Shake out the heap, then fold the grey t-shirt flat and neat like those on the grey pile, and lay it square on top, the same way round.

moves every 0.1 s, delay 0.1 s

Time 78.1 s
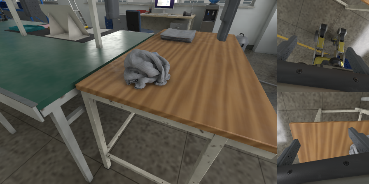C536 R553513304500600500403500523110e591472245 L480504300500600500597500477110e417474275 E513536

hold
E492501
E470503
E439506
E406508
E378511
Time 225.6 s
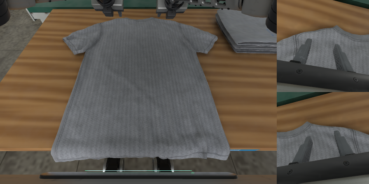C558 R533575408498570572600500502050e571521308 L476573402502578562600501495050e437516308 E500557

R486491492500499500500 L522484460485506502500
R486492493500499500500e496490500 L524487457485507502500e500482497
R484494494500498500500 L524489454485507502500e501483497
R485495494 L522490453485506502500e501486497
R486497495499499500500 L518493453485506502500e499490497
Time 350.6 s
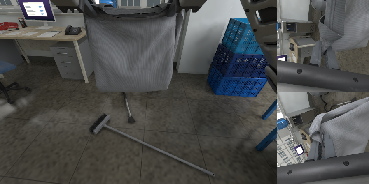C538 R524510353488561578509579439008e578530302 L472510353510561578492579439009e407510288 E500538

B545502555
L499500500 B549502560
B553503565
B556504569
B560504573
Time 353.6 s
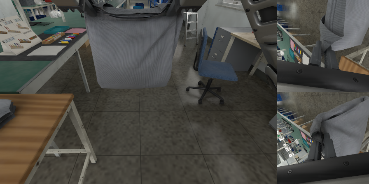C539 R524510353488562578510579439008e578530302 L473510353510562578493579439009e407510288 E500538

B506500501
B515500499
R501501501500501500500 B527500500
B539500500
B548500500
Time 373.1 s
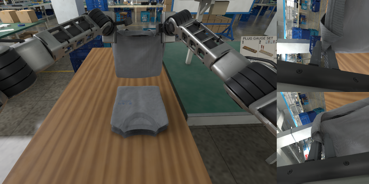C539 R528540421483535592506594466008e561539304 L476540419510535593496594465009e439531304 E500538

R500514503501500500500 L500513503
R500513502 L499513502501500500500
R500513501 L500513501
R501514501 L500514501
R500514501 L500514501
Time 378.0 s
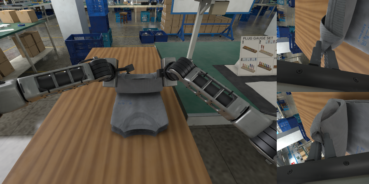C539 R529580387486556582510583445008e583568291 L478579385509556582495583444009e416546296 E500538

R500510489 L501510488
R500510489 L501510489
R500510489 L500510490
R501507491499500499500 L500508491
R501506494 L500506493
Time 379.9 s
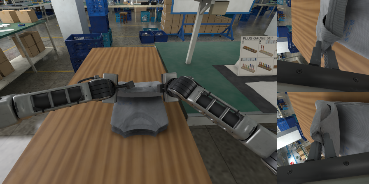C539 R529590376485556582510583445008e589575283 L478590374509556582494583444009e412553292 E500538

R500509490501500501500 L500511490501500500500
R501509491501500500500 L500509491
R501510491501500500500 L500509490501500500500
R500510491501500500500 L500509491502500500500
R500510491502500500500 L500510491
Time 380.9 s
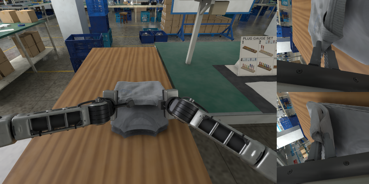C539 R530600366485551585509586450008e593582274 L478600364509551585494586449009e409560287 E500538

R500511492502500500500 L500510491503500500500
R500510492502500500500 L501510492
R500510491503500500500 L501510492502500499500
R501511491 L500511492502500499500
R501511492502500500500 L500511492503500500500
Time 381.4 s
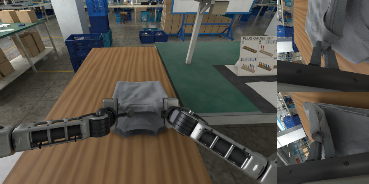C539 R530607361484547587508588454008e594586267 L478607359509547588495588453009e408566283 E500538

R500510493503500501500 L500511492503500500500e500505497
R500511492503500501500 L500510492503500500500
R501510493503500500500 L500510492503499500500
R501510493504500500500 L500511492503500499500
R500511493504500501500 L500510493504500499500
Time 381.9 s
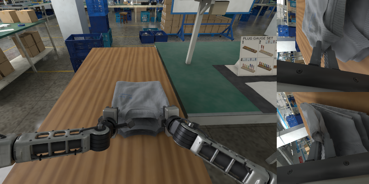C539 R530612358484542589508591458008e594589263 L479612355509543590495590457009e409569282 E500538

R500510492503500501500 L499510493504500500500
R500508494503500500500 L501509493
R500506496 L501506495502500500500
R500503498501500500500 L500503498
hold
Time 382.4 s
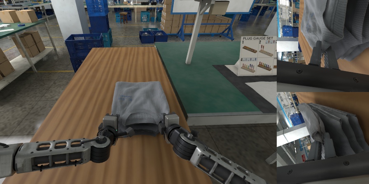C539 R530616354483538591507593463008e594592257 L479616352509538592495593463009e409573278 E500538

hold
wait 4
R500501499 L500501499
R500502498501500500500 L500502498
R500503496 L500503497501500499500
R500503496502500500500 L500503496502500499500
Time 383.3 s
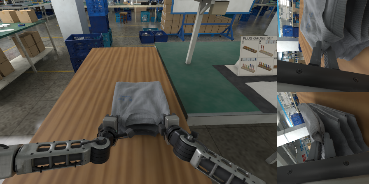C539 R530617354483537591506593464008e594592256 L479617352509538592496593463009e409573278 E500538

R500503496502500500500 L500504496502500500500
R500504496502500500500 L500504496502500500500
R500504496502500500500 L500503497502500499500
R500504496502500501500 L500503497502500499500
R500503497502500501500 L500504497502500500500
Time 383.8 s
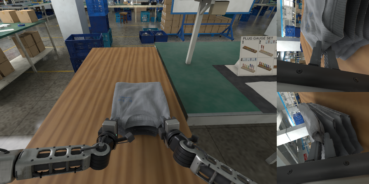C539 R530619352483533593506594467008e593594253 L479619350510534594497594467009e409575276 E500538

R500503498502500500500 L501504497502500500500
R500502498 L501502497
R500501498501500500500 L500501498501500500500
hold
hold
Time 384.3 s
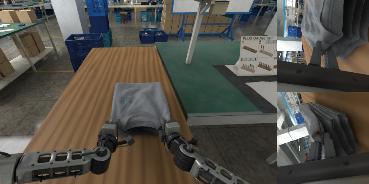C539 R530620351483531594506595469008e593595251 L479620349510531595497595469009e410577275 E500538

hold
R500500500
R500500501 L500500501
R500500503 L501500503
R500500504 L501500504
R500500504 L500500503
hold
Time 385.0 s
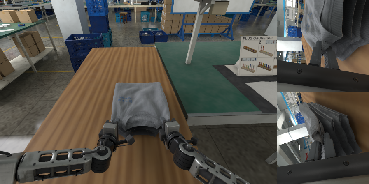C539 R530620352483531594506595469008e592595252 L479620350510531594497595469009e410577276 E500538

L500499501
hold
hold
hold
R500499499501501500518 L499500499501501500517
R501499498 L499499498
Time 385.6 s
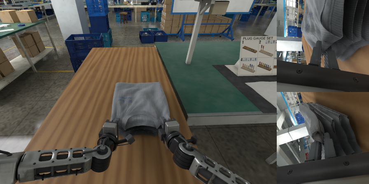C539 R530620352483531594506595469008e592595252 L479620350510531595497595469010e410576276 E500538

R501499494 L498500494
R502500490 L499500490
R502500487 L499501487
R502500486 L499500485
R502500487 L499500486
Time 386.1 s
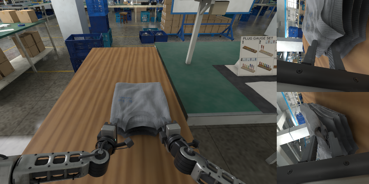C539 R531619348484530594505595470026e594595248 L478620346510531595497595470026e408577273 E500538

R502500487 L499500487
R502499488 L499500488e497500497
R502499488e507497494 L498500488e497499498
R502499488 L498499488
R502500488 L498499488
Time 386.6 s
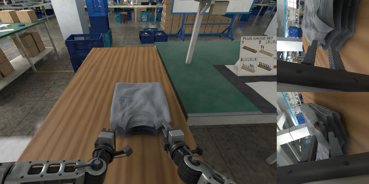C539 R532619341484530594505595470026e597594243 L478619339510531595497595470026e406577271 E500538

R502499489 L499498489
R502498490 L499499489
R502497489499500500500 L499498489
R502496490498500500500 L498496489499500500500
R502495490498500500500 L498494490498500500500
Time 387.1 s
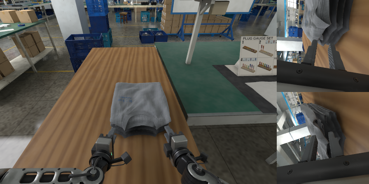C539 R533618335484531594505595469026e600593240 L477618333510531595497595469026e404578269 E500538

R502494491498500500500 L498493491498500500500
R502494493 L499493493
R501494495 L500495495499500500500
hold
L500499500
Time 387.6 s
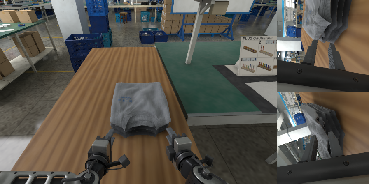C539 R534615331484533593505594467026e602592238 L476615329511534594497594467026e402577268 E500538

hold
R500500500
R501499500499500500500 L500499500
R503495501498499500500 L499494501498500500500
R507488504497499499500 L497488503497500500500
R511481507495498499500 L495482506495501501500
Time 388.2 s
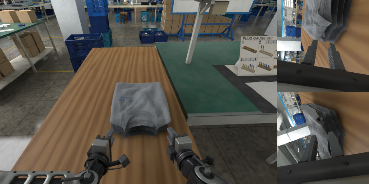C539 R535614331483535592506594465026e604590240 L476613329510535593497594465026e401575268 E500538

R513477509494497499500 L493477509493502501500e489479508
R513475511493497498500 L493475511493502501500e488475509
R511475513492497498500 L493475512493502501500
R510475515492497498500 L492475514492502502500
R509476516492497498500 L491475516492503502500
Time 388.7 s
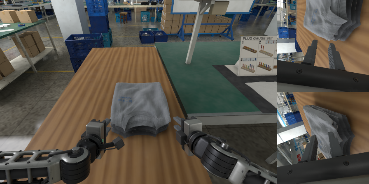C539 R541603336481545587510589456026e612581248 L473603334512545588494589455026e396566271 E500538

R508476518492498498500 L491476518492503501500
R507477519492498499500 L491477518492503501500
R507478520492497499500 L491478520492502501500
R507479521492497498500 L490479521492502501500
R507481523492497497500 L491481521491503502500
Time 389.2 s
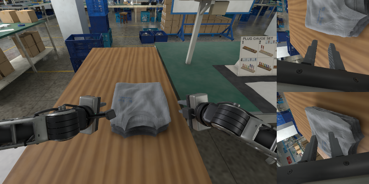C539 R546589347478559577516581443026e614569263 L467589344515559579489581442026e392551275 E500538

R506484522491497498500 L491483521491503502500
R505487519492497498500 L494487518492503501500
R504491514495498499500 L496491514495502501500
R502496507498499499500 L498495508497501501500
R500499502499500500500 L499499502
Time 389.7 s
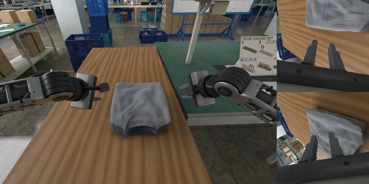C539 R548582357477569569522572434026e612564272 L464582353517569571484573433026e392544278 E500538

hold
hold
hold
hold
R497500507 L502501508
R494501516 L505502517
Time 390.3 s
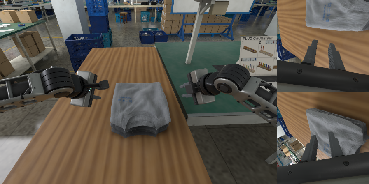C539 R548582357477570568522572434026e611564273 L464581354517570570483572432026e393544279 E500538

R490504526500501500500 L508504527500499500500
R488507532 L510506532e520501519
R487509533501501500500 L511509534e522502519
R487510532501502499500 L510510533501499500500e522504517
R488511531 L510512532e523505516
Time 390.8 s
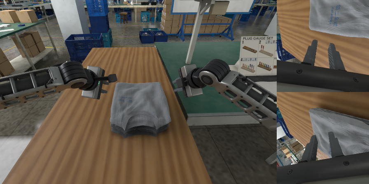C539 R542585372478569569521572434026e599565283 L468585370516570570484572432026e403545288 E500538

R489514530500501500500 L509514531500499499500
R490515529 L508515529500499499500
R490516528500501500500 L508516528
R491517527 L507518527501499500500
R492520525 L507521526
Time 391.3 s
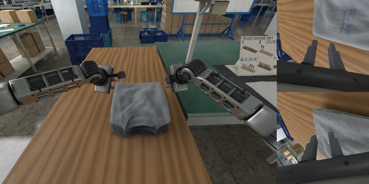C539 R537591387480570569520572433026e588565290 L472591384516570570486572432026e414548294 E500538

R493524524 L506524524
R493526522 L505525522
R495523517 L504523518
R497517512 L503517512
R499509506 L502509506
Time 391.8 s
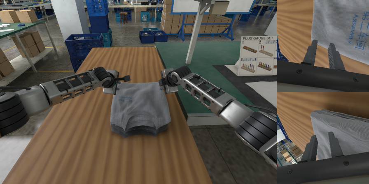C539 R533604399480570569520572433026e573564296 L476604397515569571486572432026e430554299 E500538

hold
hold
R500500500
hold
hold
R500502500 L499502500
